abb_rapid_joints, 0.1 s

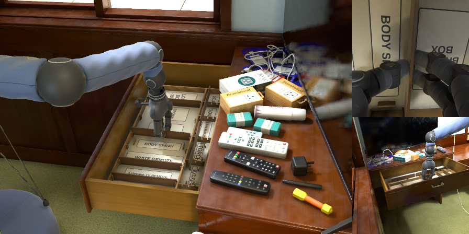R joints 95 29 -112 92 -64 4 82, 823 -106 730, 3 11 -99, 31 94 11, 0, tips 0 -11 175, 15 9 177, -15 9 178. Torso joints 596. Base. Camera 808 -1457 1823, 4 79 -61, 99 -10 -7
MoveAbsJ [94.7,28.9,-111.6,92.2,-64.2,4.3,81.9], vmax, fine, tool0;
g_MoveTo 0.0;
Set_thumb [0.0,-10.6,175.4];
Set_index [15.2,8.8,177.5];
Set_middle [-15.2,8.6,177.8];
Set_torso [595.8];
Set_base [0.0,0.0,0.0];

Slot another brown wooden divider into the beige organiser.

MoveAbsJ [94.3,28.8,-111.6,92.0,-64.0,4.0,81.8], vmax, fine, tool0;
g_MoveTo 0.5;
Set_thumb [0.0,25.0,151.4];
Set_index [15.2,-20.7,161.0];
Set_middle [-15.2,-22.2,160.1];
